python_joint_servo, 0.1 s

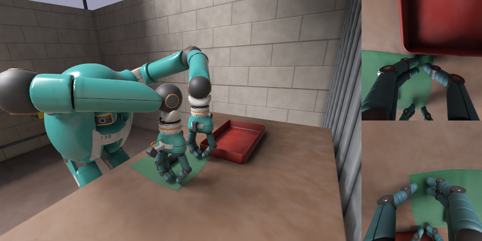R joints 125 51 -91 83 -77 80 58, 579 -99 23, 0 1 -100, -100 0 0, 17, tips 0 -17 145, 12 17 146, -12 17 146. L joints 135 43 -106 80 -67 71 60, 578 56 23, 1 1 -100, 100 3 1, 7, tips 0 12 143, 12 -12 145, -12 -12 145. Torso joints 342. Base. Camera 879 -434 358, -58 74 -34, 80 60 -5
right.servo_j([2.182, 0.890, -1.591, 1.457, -1.343, 1.395, 1.007])
right.gripper.move(0.017)
right.move_thumb(0.000, -0.017, 0.145)
right.move_index(0.012, 0.017, 0.146)
right.move_middle(-0.012, 0.017, 0.146)
left.servo_j([2.363, 0.756, -1.856, 1.399, -1.162, 1.241, 1.040])
left.gripper.move(0.007)
left.move_thumb(0.000, 0.012, 0.143)
left.move_index(0.012, -0.012, 0.145)
left.move_middle(-0.012, -0.012, 0.145)
torso.move(0.342)
base.move(0.000, 0.000, 0.000)

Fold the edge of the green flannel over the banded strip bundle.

right.gripper.move(0.018)
right.move_thumb(0.000, -0.018, 0.145)
left.gripper.move(0.018)
left.move_thumb(0.000, 0.018, 0.145)
left.move_index(0.012, -0.017, 0.147)
left.move_middle(-0.012, -0.017, 0.147)
